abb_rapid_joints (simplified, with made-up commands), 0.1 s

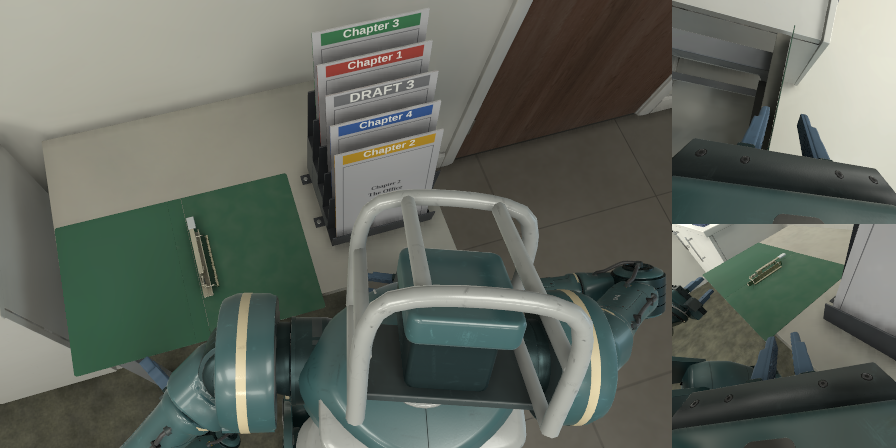R joints 39 48 -98 130 -6 -28 -134, 254 19 82, 28 82 -50, 94 -33 -1, 20. L joints -52 44 -32 99 -86 -96 55, 107 448 13, 71 70 -2, 2 1 100, 40. Torso joints 404. Base. Camera -75 139 1235, 37 -5 -93, -2 -100 5
T_ROB_R: MoveAbsJ [38.8,47.5,-98.4,130.3,-5.9,-27.9,-133.8], v10, fine, tool0;
T_ROB_R: g_MoveTo 20.0;
T_ROB_L: MoveAbsJ [-52.4,43.9,-32.4,98.9,-85.8,-96.1,54.9], v10, fine, tool0;
T_ROB_L: g_MoveTo 39.9;
Set_torso [403.5];
Set_base [0.0,0.0,0.0];

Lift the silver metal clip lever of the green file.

T_ROB_R: MoveAbsJ [38.9,47.5,-98.4,130.3,-5.8,-27.8,-133.8], v10, fine, tool0;
T_ROB_L: MoveAbsJ [-57.1,48.6,-30.9,109.6,-82.4,-95.3,49.8], v500, fine, tool0;
Set_base [-0.3,0.2,0.0];
